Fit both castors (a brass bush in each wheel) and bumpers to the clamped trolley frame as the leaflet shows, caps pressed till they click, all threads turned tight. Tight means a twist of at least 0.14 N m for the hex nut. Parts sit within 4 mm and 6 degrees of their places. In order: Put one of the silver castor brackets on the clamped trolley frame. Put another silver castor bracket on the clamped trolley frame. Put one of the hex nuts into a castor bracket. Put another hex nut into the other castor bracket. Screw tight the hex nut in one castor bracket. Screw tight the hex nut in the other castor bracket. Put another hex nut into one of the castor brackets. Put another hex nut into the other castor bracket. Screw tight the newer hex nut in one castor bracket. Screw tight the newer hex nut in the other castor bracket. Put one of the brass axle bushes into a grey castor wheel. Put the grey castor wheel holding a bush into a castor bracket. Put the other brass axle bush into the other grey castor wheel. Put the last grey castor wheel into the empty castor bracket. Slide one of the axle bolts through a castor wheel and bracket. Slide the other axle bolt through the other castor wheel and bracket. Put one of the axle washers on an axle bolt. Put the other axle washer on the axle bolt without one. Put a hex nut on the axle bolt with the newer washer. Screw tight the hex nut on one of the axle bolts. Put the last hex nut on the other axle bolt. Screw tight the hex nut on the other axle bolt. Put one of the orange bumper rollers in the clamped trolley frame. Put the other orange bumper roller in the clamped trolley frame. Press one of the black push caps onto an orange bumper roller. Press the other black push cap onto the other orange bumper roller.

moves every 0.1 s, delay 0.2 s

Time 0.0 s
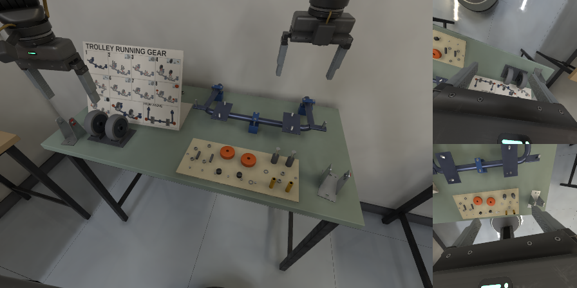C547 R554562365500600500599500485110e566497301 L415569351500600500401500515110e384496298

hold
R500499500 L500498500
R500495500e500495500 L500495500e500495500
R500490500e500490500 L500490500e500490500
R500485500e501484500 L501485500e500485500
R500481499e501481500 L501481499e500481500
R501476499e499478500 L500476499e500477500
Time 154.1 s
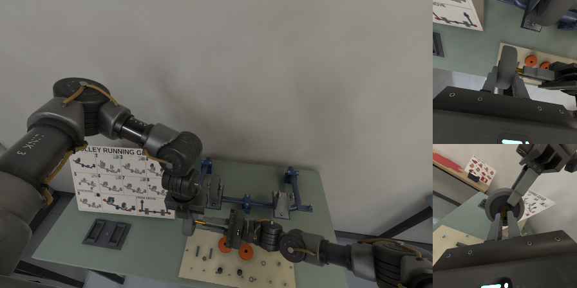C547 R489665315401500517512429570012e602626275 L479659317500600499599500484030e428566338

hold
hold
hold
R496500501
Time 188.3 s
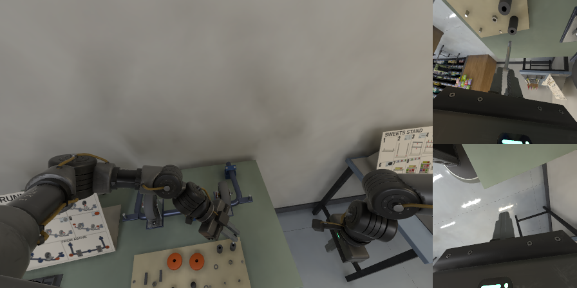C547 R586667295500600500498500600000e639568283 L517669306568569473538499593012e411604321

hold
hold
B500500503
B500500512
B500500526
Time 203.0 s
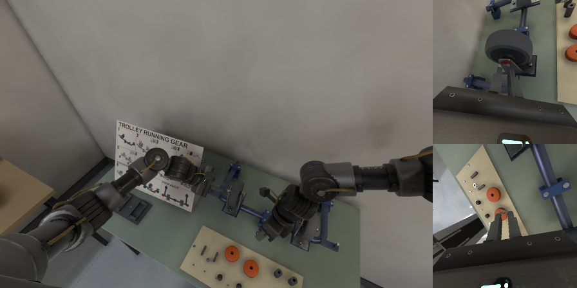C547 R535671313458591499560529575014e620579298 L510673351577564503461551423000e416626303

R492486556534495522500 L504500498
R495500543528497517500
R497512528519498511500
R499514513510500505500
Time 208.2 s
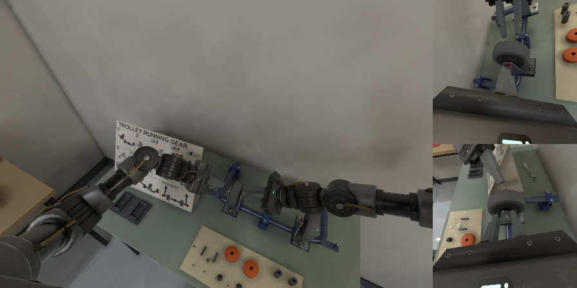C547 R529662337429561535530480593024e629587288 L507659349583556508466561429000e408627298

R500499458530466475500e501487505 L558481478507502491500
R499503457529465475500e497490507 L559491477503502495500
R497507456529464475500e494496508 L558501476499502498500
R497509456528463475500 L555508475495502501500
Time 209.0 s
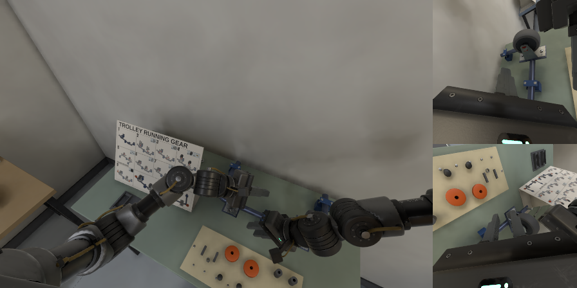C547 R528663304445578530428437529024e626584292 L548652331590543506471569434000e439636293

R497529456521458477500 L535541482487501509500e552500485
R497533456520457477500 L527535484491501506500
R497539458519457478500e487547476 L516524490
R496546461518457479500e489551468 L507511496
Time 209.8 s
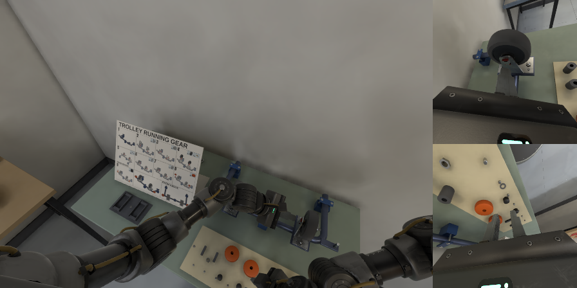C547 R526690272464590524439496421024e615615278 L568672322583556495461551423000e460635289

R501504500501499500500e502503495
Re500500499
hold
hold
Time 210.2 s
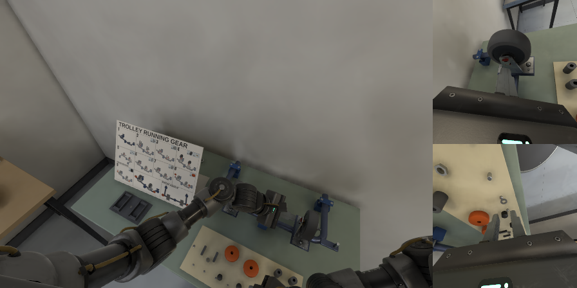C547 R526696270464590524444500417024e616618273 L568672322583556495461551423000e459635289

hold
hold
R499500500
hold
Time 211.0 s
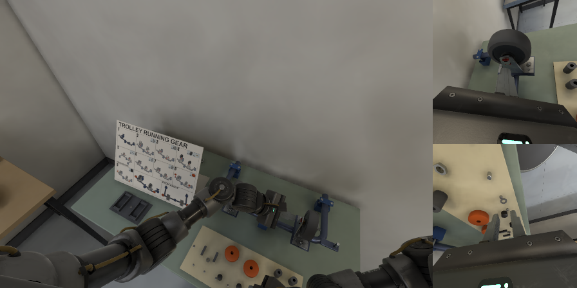C547 R526696270464590524444500417024e616618273 L568671322583556495461551423000e459635289

hold
hold
hold
hold
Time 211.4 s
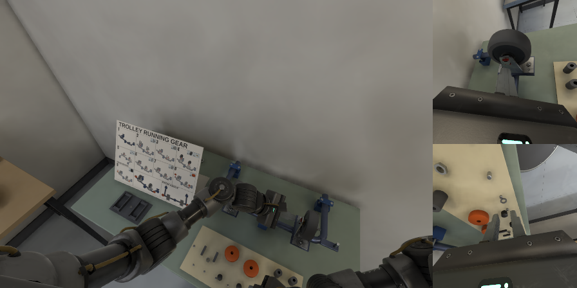C547 R526696270464590524444500417024e616618273 L568672322583556495461551423000e459635289

hold
hold
hold
hold
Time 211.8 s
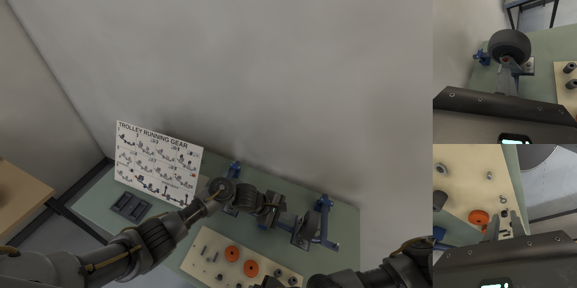C547 R526696270464590524444500417024e616618273 L568672322583556495461551423000e459635289

hold
hold
hold
hold
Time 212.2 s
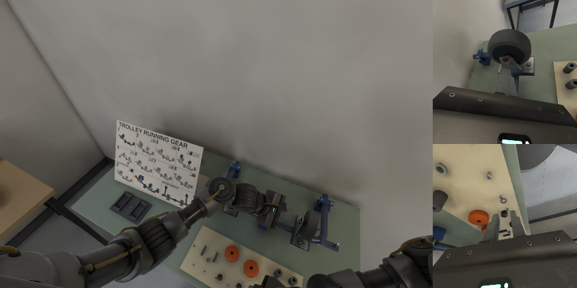C547 R526696270464590524444500417024e616618273 L568671322583556495461551423000e459635289

hold
hold
hold
hold
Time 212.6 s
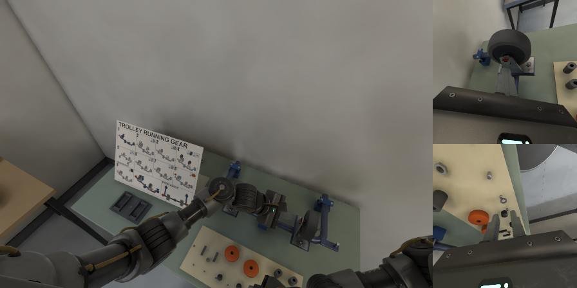C547 R526696270464590524444500417024e616618273 L568671322583556495461551423000e459635289

hold
hold
hold
R500502500500498500500 L500500500499500500500
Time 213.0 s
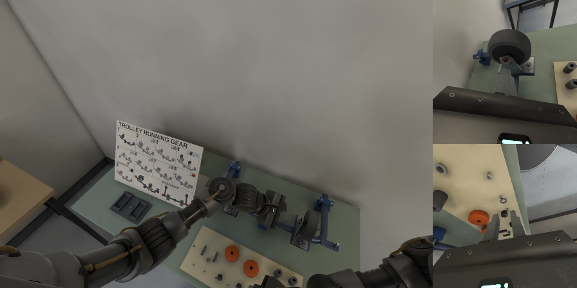C547 R526696270464590524444500417024e616618273 L568671322583556495461551423000e459635289

R499508498500488500500 L504503499
R498515497500479499500 L507505498
R498519498500480499500 L509505497
R499518499499488500500 L507501497
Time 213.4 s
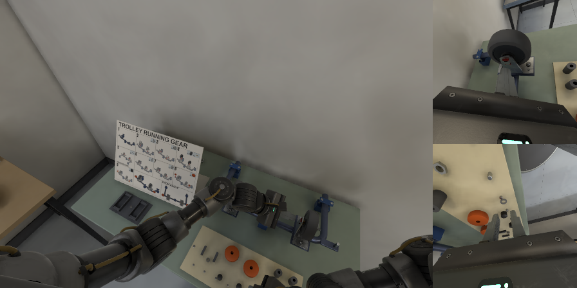C547 R525698270462590521452500412024e615617276 L569672322583556495461550422000e461635289

R499513499499495500500 L506500497
R500508499 L504499497
R500504499 L503500498
R500502500500500500488
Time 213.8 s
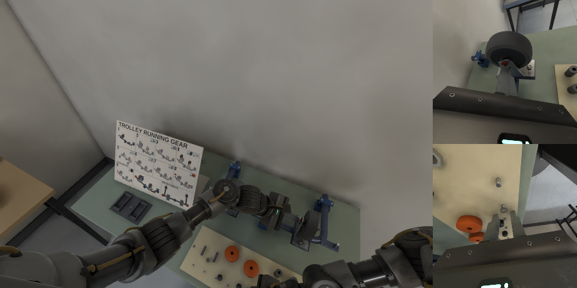C547 R525704269460591514467500406024e613617277 L571673321583556495461550422000e463634288

hold
hold
hold
L502499498499500500500
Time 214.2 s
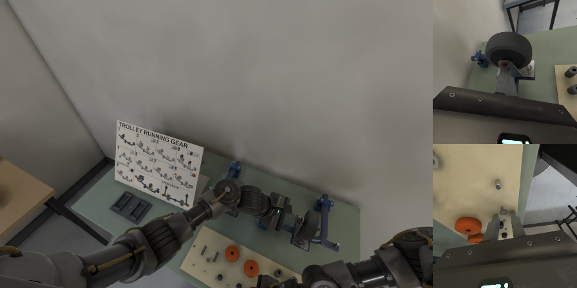C547 R525704269460591514467500406015e613617277 L571673321583556495462550422000e463634288

hold
hold
R501501500
hold
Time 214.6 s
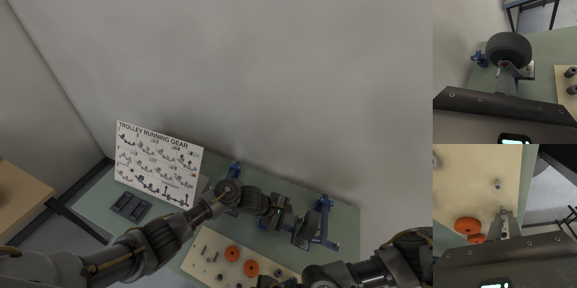C547 R525704269460591514467500406014e613617277 L571673321583556495462549422000e463634288

hold
hold
hold
hold
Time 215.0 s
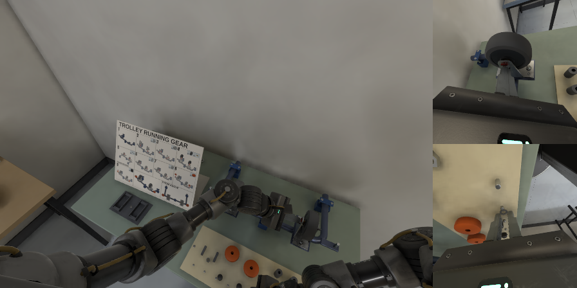C547 R525704269460591514467500406014e613617277 L571673320583556495462549422000e463634288

hold
hold
hold
hold
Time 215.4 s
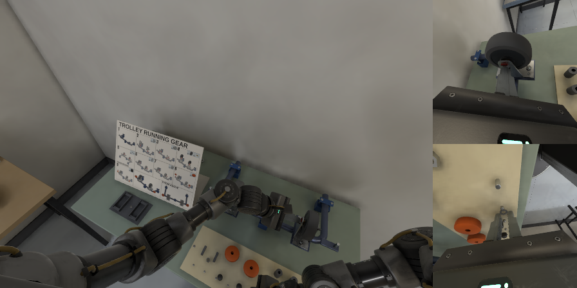C547 R525704269460591514467500406014e613617277 L571673320583556495462549422000e463634288

hold
hold
hold
hold
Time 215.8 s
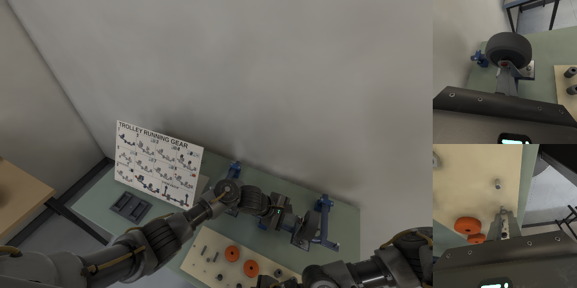C547 R525704269460591514467500406014e613617277 L571673320583556495462549422000e463634288

hold
hold
hold
hold
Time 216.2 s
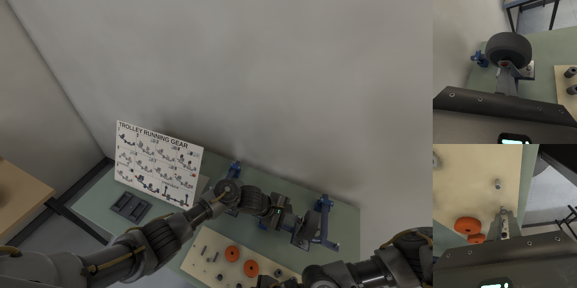C547 R525704269460591514467500406014e613617277 L571673320583556495462549422000e463634288

R501495500
R502486500500502501500
R504466503498511505500
R508449506496522509500
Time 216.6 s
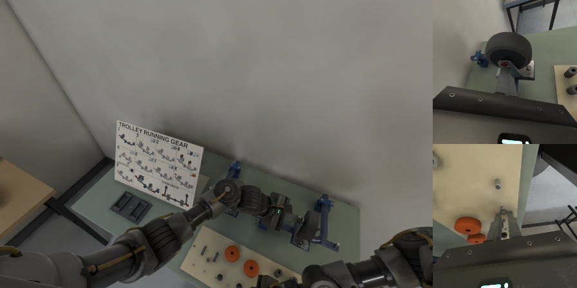C547 R525703269460591514467500406014e614616278 L571673320583556495462549422000e463634288

R517441512494533514500e545478474
R526443516492539519500e553475460
R537448522490543523500
R543455526489543525500
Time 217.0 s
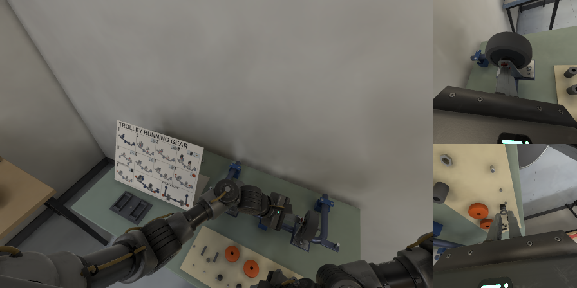C547 R530684272454586522439488421014e630609269 L572673320583556495462549422000e463634288

R548462529487541527500
R550468530487539529500
R554473531485538532500
R556479531485536533500 L502500499
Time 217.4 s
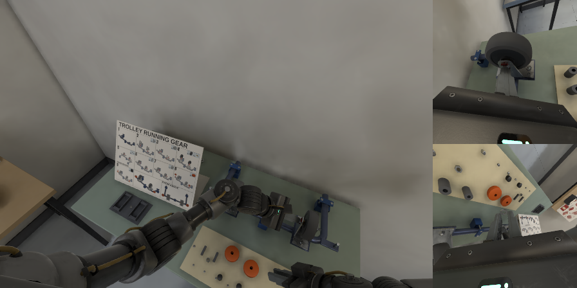C547 R546667282444574538417454468014e649593250 L571673321583556495462549422000e463634288

R556484531484534535500
R554489530483532536500e510479476
R551495528482529538500e505489486
R547501527482527539500
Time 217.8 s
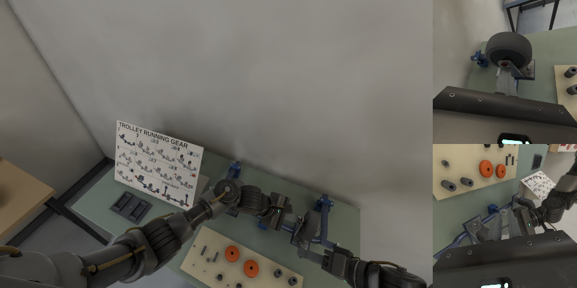C547 R567659294437556553444419518014e656580236 L571673321583556495462549422000e463634289

R541509523481524540500
R534516519482521539500
R523523512486515531500
R512526506491509520500
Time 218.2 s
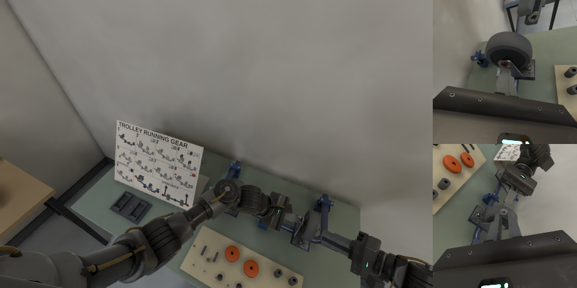C547 R585660304433536565502414550014e655583234 L571673321583556495462549422000e463634288

R503519502496505509500
R500508500499502503500
L502499498
R500500500
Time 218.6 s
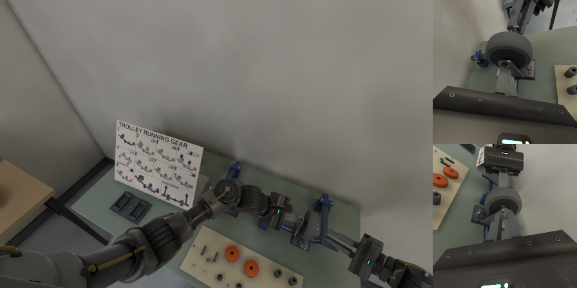C547 R589669307433527569529423558014e652592235 L571673321583556495462549422000e463634288

hold
hold
hold
hold
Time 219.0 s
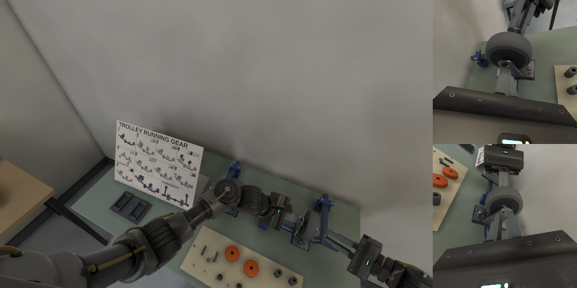C547 R589669307433527569529423558014e652592236 L571673321583556495462549422000e463634288

hold
hold
hold
hold
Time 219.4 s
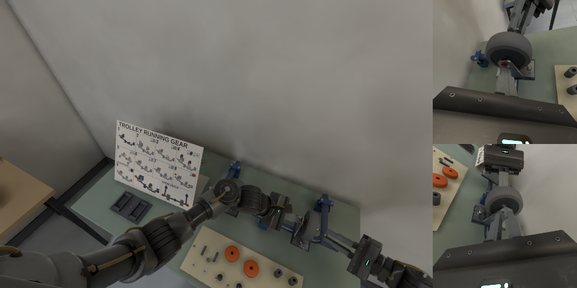C547 R589669307433527569529423558014e652592236 L571673321583556495462549422000e463634288

hold
R503505506
R505510512
R503511514
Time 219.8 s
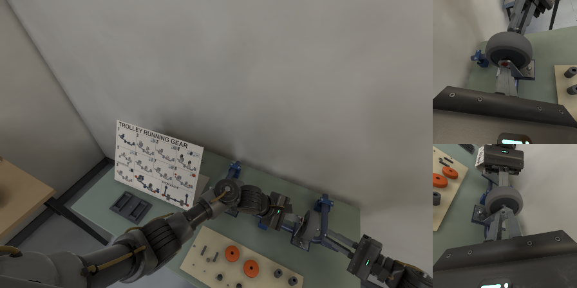C547 R589669307433527569529423558014e652593236 L571673321583556495462549422000e463634288

R501508511
R498504507
R497501503
R496500501
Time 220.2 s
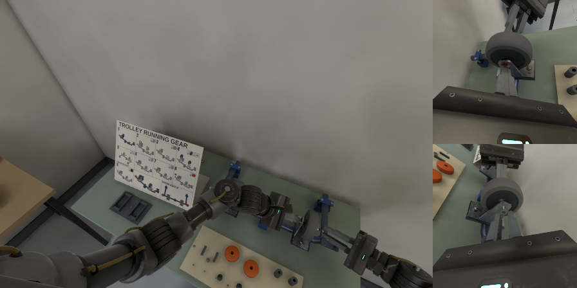C547 R590673312433527569529423558014e650596239 L571673320583556495462549422000e463634288

R497500501
hold
hold
R500500500
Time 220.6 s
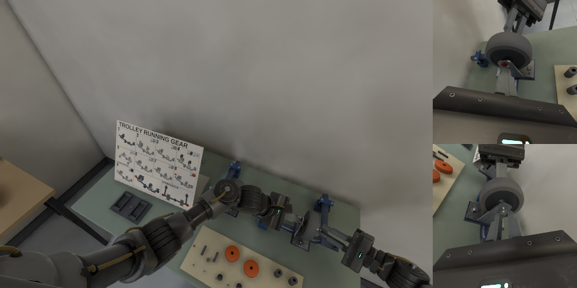C547 R589673313433527569529423557014e649596239 L571673321583556495462549422000e463634288

hold
hold
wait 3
R498500501
R497500502
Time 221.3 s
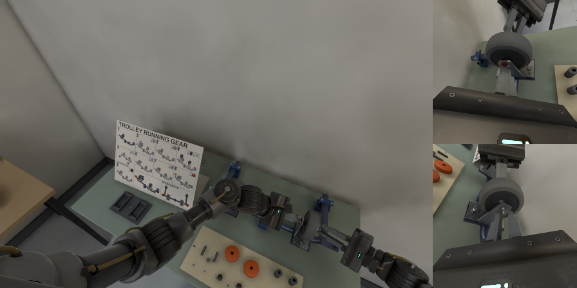C547 R589673313433527569529423558014e649596239 L571673321583556495462549422000e463634288

R495499502
R496500502
hold
hold
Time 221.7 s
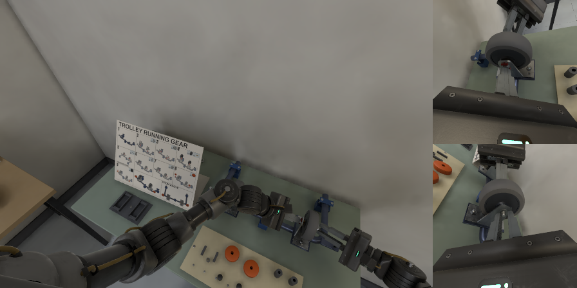C547 R587673314433527569529423558014e649597240 L571673321583556495462549422000e463634288

R499500500500500500510
hold
hold
R500499501
hold
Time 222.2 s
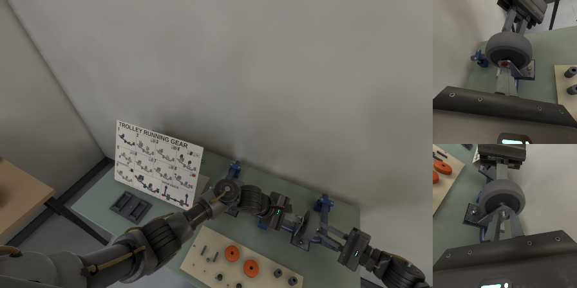C547 R587673313433527569528423558024e649597240 L571673321583556495462549422000e463634288

hold
R499499499
R499496496
R498491489500500499500
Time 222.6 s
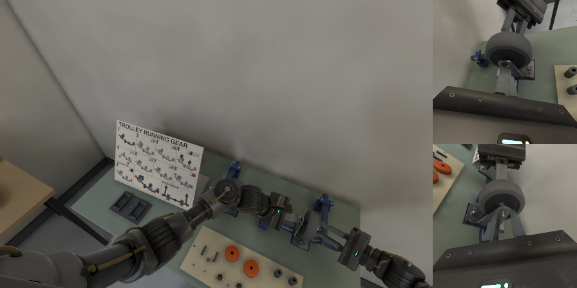C547 R587673314433527569528423557024e649597240 L571673321583556495462549422000e463634288

R495482475503499493500
R491475464507496486500e515470482
R485476461512493474500
R479483464515489464500
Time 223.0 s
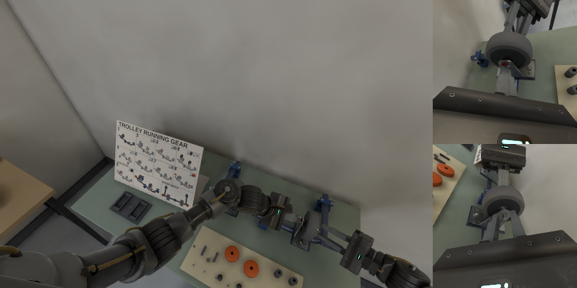C547 R586668307434529569523420556024e653590235 L571673320583556495462549422000e463634288

R475492468517486458500
R474498471517483457500
R473505473516480458500
R474510475514478458500
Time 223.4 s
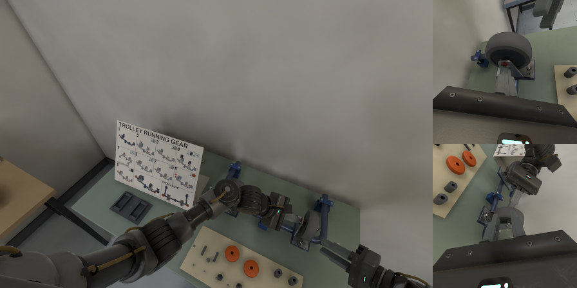C547 R578662294442546568474411538024e656584230 L571673321583556495462549422000e463634288

R474516476512476459500e489525512
R474522476511475459500e484535514
R474530477510473460500e478545514
R475537477508472461500
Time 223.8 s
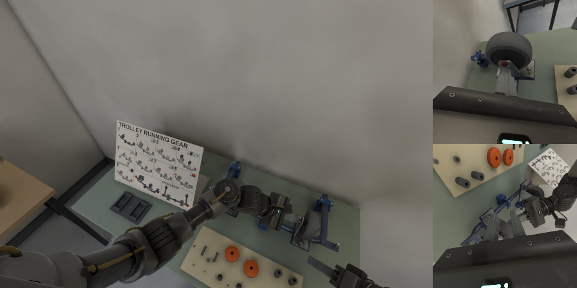C547 R567667284454564562423437507024e652592234 L571673321583556495462549422000e463634288

R477546478506470463500
R480552480504472467500
R487548487502480477500
R493538492501489487500e479523507
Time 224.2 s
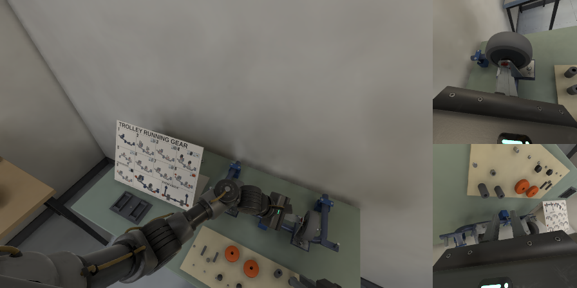C547 R558682275468578554407484468024e640612237 L571673321583556495462549422000e463634288

R498522497
hold
hold
hold
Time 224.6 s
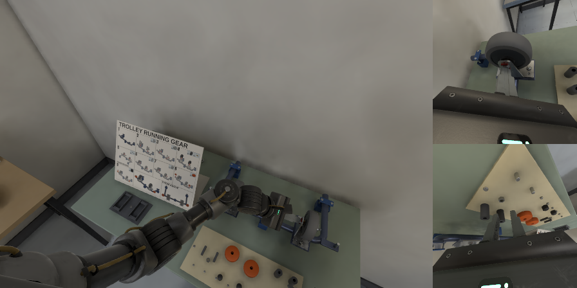C547 R555695273474582551411500455024e634618238 L571673321583556495462549422000e463634288

hold
hold
hold
hold
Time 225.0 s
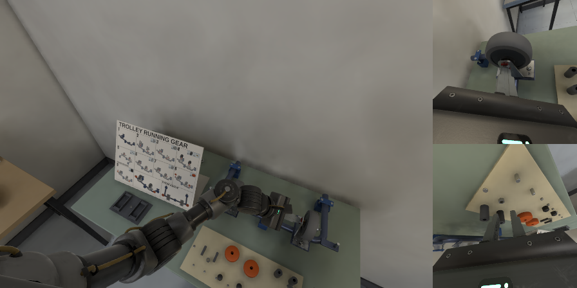C547 R555695273474582551411500455024e634618239 L571673321583556495462549422000e463634288

hold
hold
hold
hold
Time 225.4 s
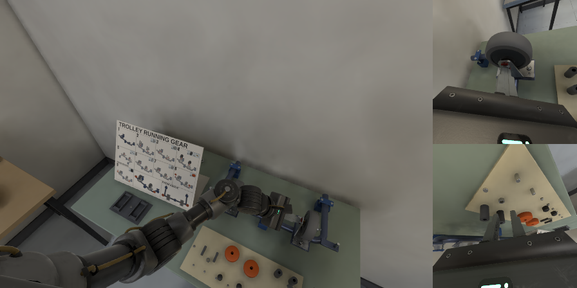C547 R555695273474582551411500455024e634618239 L571673321583556495462549422000e463634288

hold
hold
hold
hold
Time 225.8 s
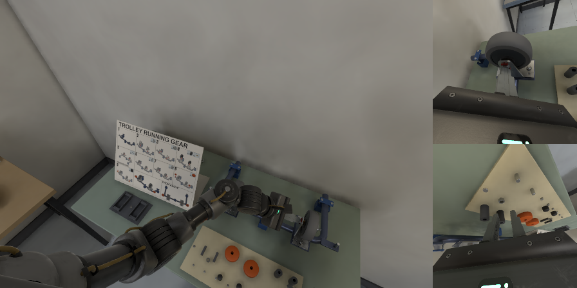C547 R555695273474582551411500455024e634618239 L571673321583556495462549422000e463634288

hold
R501509500500499500500
R501518501
R501521501500499499500
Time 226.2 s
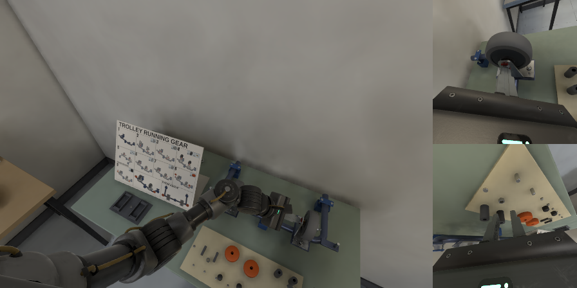C547 R555695273474582551411500455024e634618239 L571673321583556495462549422000e463634288

R501517500
R501512499
R500508499
hold
